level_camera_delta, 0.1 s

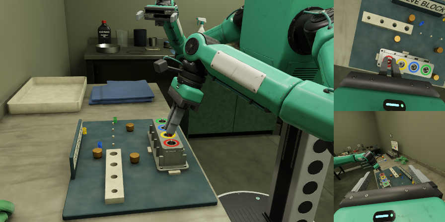R -39 61 1041, -16 13 -98, -99 -1 16, 110. L 19 305 665, -34 94 -9, -25 0 97, 11. Camera 424, 1 36 93, 100 -3 0

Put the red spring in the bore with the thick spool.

R499501500 L503507502500500500489
